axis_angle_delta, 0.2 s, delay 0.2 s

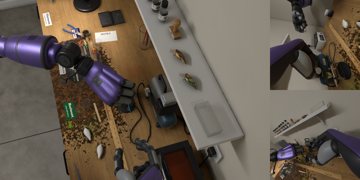R 649 217 290, -6 91 -42, 100 7 1, 50, tips 26 43 218, 42 120 220, 11 121 220, -17 71 116, -37 68 105. L 730 498 166, 71 -1 -71, -17 97 -18, 0, tips 37 -77 141, 30 -84 218, 10 -76 130, -17 -71 116, -39 -68 104. Camera 544 -145 1366, 16 48 -86, 96 -29 1

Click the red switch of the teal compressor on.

right position: -0.1 0.0 0.0; rotation: 0.17 -0.20 0.96 0.1; gripper: 5.0; thumb: 0.0 0.0 0.0; index: 0.0 0.0 0.0; middle: 0.0 -0.1 0.0; ring: 0.0 0.0 0.0; little: 0.0 0.0 -0.1
left position: 2.7 -5.3 0.5; rotation: -0.15 -0.91 -0.38 21.9; thumb: 0.0 0.0 0.0; index: 0.0 0.0 0.0; middle: 0.0 0.0 0.0; ring: 0.0 0.1 0.0; little: 0.0 0.0 0.0
